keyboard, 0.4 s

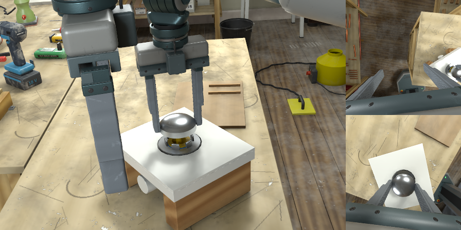R -26 450 762, 0 100 0, 98 0 21, 73. L -94 283 434, 0 100 0, -18 0 98, 128. Base. Camera 613, -4 50 87, 100 8 0

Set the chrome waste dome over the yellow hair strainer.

R> f14 x12
